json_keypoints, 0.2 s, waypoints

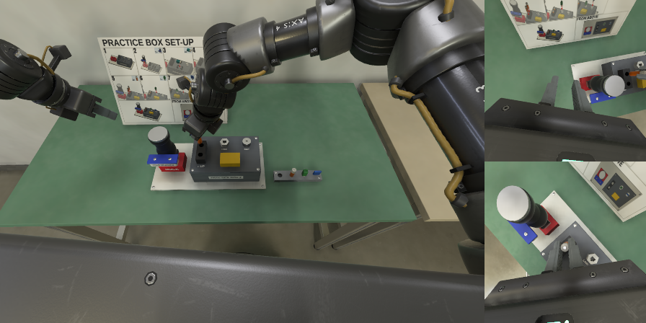R 486 167 162, 17 38 -91, 91 -41 0, 13. L 482 402 228, 43 -13 -89, -30 -95 0, 27. Head 5 58. Camera 119 7 621, 52 4 -85, 8 -100 0
{"right": {"points": [465.9, 121.5, 270.9, 471.3, 173.7, 161.7, 501.4, 160.0, 161.7]}, "left": {"points": [430.2, 418.0, 335.4, 474.8, 379.2, 228.3, 489.2, 424.5, 228.4]}, "head": [0.080, 1.018]}

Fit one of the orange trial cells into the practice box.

{"right": {"points": [466.1, 121.2, 261.6, 477.7, 171.0, 152.5, 495.9, 162.7, 152.5]}, "left": {"points": [430.0, 417.3, 335.8, 474.6, 378.4, 228.7, 489.0, 423.6, 228.9]}}
